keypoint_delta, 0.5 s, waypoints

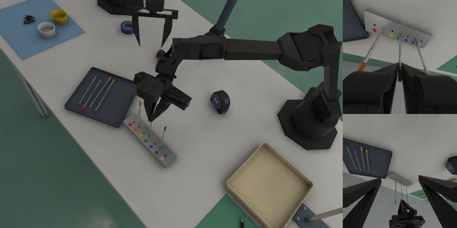R 10 546 603, 3 84 -54, 100 0 6, 66. L 24 574 345, -23 88 -42, 86 -2 -51, 3. Camera 713, 11 84 53, 99 -14 0

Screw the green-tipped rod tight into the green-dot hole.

R500500500500500500500500500 L528500463425501572459500586
